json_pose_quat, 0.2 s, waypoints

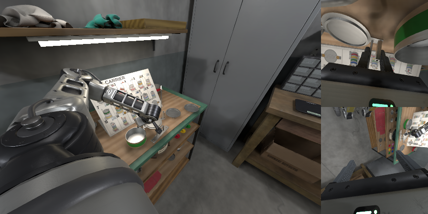R 223 -260 1267, 11 52 -85, -13 85 50, 110. L 325 483 909, 8 62 -78, -99 12 -1, 27. Base. Head 49 35. Camera 98 66 1353, 54 61 -58, 75 -66 0
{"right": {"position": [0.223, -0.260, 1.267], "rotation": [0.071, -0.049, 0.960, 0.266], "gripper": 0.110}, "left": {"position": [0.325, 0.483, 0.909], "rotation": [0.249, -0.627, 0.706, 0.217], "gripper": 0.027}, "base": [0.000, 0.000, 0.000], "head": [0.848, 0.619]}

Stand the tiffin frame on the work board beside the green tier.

{"right": {"position": [0.223, -0.260, 1.268]}, "left": {"rotation": [0.253, -0.627, 0.704, 0.217], "gripper": 0.039}, "head": [0.847, 0.619]}
